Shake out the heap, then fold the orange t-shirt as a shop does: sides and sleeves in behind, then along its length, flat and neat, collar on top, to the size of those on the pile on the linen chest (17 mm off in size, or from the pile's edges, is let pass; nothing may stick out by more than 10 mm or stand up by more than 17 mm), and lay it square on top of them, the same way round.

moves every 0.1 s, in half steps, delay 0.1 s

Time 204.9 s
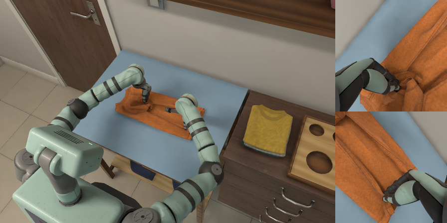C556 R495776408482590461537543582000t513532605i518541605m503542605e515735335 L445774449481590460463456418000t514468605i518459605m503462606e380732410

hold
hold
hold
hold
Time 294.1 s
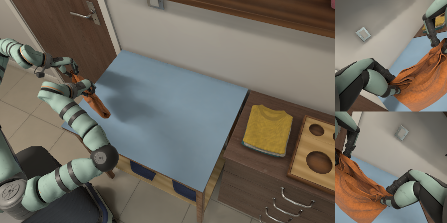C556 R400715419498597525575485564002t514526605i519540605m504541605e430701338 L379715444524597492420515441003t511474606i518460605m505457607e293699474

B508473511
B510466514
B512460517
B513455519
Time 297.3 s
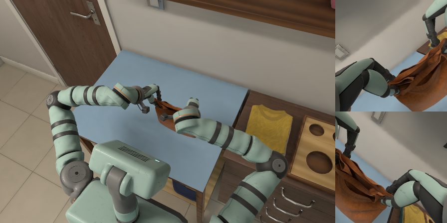C556 R505715385488597522542485589002t515526605i519540605m504541605e565701324 L476715400525597502451515414003t509474605i518460605m505457607e384698392

B500443507
B500438508
B500435508
B500434508
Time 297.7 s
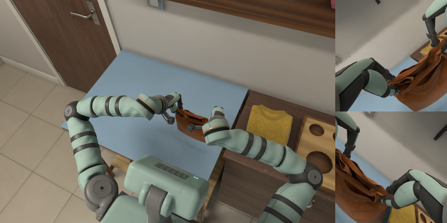C556 R523715376487597522540485590002t515526605i519540605m504541605e581701317 L493715390525597503453515413003t509474605i518460605m505457607e399699382

B500435507
B500438507
B500442507
B500448507
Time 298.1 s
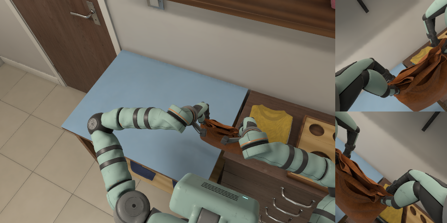C556 R549715363486597522538485591002t515526605i519540605m504541605e611701305 L519715377524597504455515412003t509474605i518460605m505457607e427699365

B500456506
B500465504
B500474503
B500485502
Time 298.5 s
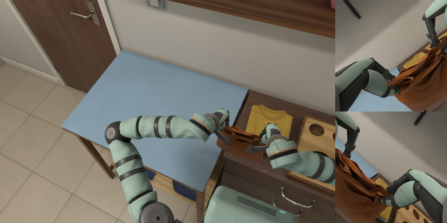C556 R562715357486597521537485592002t515526605i519540605m504541605e623701301 L532715371524597504457515411003t509474605i518460605m505457607e438699358

B502493501
B509492500
B520483500
L510500501500500500500 B530473500
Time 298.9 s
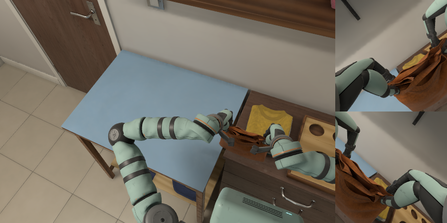C556 R566714359487597522536484592002t515526605i519540605m504541605e631701302 L535714372526597504457515411003t509474605i518460605m505457607e446699359

Ri496487494 B536467500
B536466500
B532470501
B523479501
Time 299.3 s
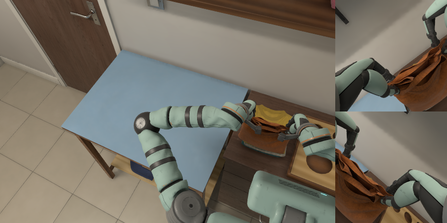C556 R587716368485597521537486592002t515526606i520540605m504541605e646702309 L557716381524597504457514411003t509474605i518460605m505457607e462699366

B511491500
hold
hold
hold
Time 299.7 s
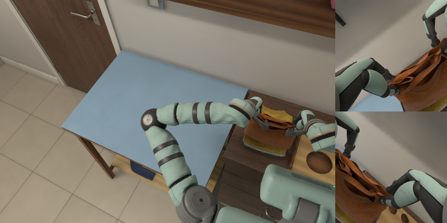C556 R589714369487597521536485592002t515526606i520540605m504541605e653701312 L559714382525597504457515411003t509474605i518460605m505457607e468698368

hold
hold
hold
hold
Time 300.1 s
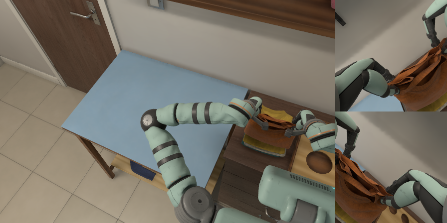C556 R591715370486597521536485592002t515526606i520540605m504541605e653701312 L561715383525597504457515411003t509474605i518460605m505457607e468699369

hold
hold
hold
hold
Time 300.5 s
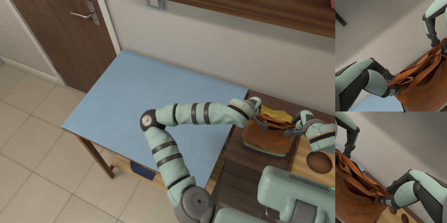C556 R590715369486597521536485592002t515526606i520540605m504541605e653701312 L560715382525597504457515411003t509474605i518460605m505457607e468699369

hold
hold
hold
hold
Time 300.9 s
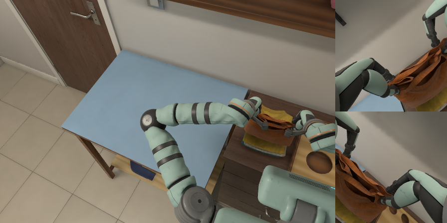C556 R590715369486597521536485592002t515526606i520540605m504541605e653701312 L560715382525597504457515411003t509474605i518460605m505457607e468699369

hold
hold
hold
hold
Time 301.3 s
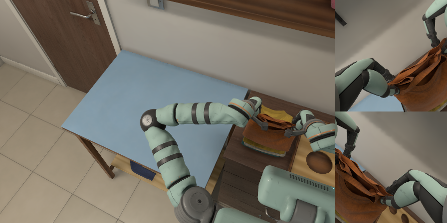C556 R590715369486597521536485592002t515526606i520540605m504541605e653701312 L560715382525597504457515411003t509474605i518460605m505457607e468699369

hold
hold
hold
hold
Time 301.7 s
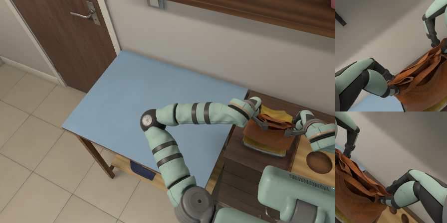C556 R590715369486597521536485592002t515526606i520540605m504541605e653701312 L560715382525597504457515411003t509474605i518460605m505457607e468699369

hold
hold
hold
hold
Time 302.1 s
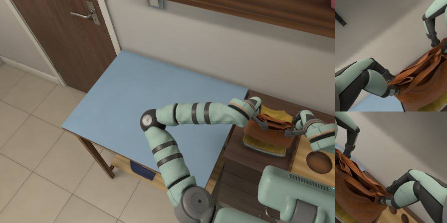C556 R590715369486597521536485592002t515526606i520540605m504541605e653701312 L560715382525597504457515411003t509474605i518460605m505457607e468699369

hold
hold
hold
hold
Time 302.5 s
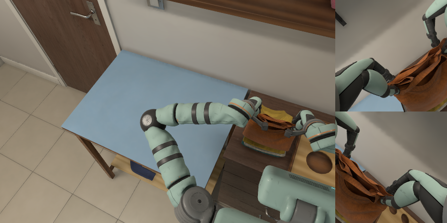C556 R590715369486597521536485592002t515526606i520540605m504541605e653701312 L560715382525597504457515411003t509474605i518460605m505457607e468699369

hold
hold
hold
hold
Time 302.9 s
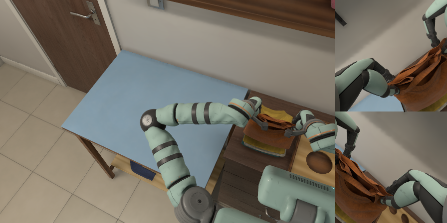C556 R590715369486597521536485592002t515526606i520540605m504541605e653701312 L560715382525597504457515411003t509474605i518460605m505457607e468699369

hold
hold
hold
hold
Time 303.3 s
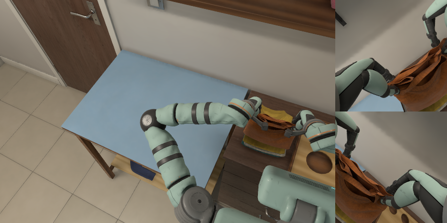C556 R590715369486597521536485592002t515526606i520540605m504541605e653701312 L560715382525597504457515411003t509474605i518460605m505457607e468699369

hold
hold
hold
hold
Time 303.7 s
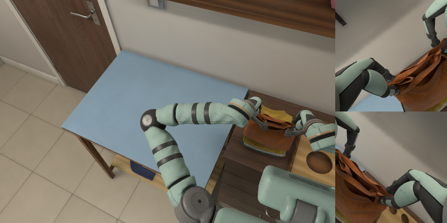C556 R590715369486597521536485592002t515526606i520540605m504541605e653701312 L560715382525597504457515411003t509474605i518460605m505457607e468699369

hold
hold
hold
R499498494 L499498496
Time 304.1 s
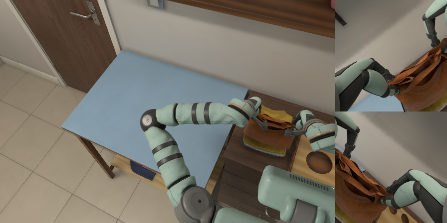C556 R590715369486597521536485592002t515526606i520540605m504541605e653701312 L560715382525597504457515411003t509474605i518460605m505457607e468699369

R497502494 L497500494
R495504491 L497502492
R495504489 L497504490
R495506489 L495506489
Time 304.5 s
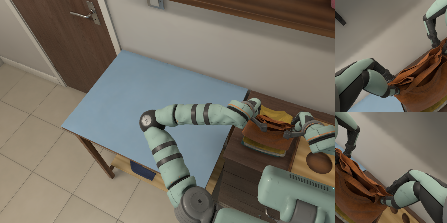C556 R589716368486597521536485592002t515526606i520540605m504541605e653701312 L559716381525597504457515411003t509474605i518460605m505457607e468699368

R495508491498500502500 L495508489
R495510491 L497510492498500502500
R497510492 L497512494
R499512494 L499514496
